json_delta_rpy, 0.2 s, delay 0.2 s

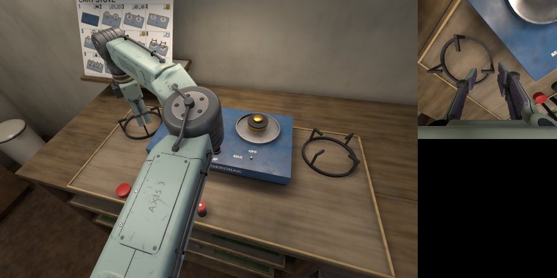R 638 472 106, 0 0 -100, -39 -92 0, 43. Base. Camera 390 -68 554, 49 46 -74, 62 -78 -8

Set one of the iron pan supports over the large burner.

{"arm": {"position": {"x": -0.2, "y": 0.0, "z": -10.0}, "grip": 0.35}}
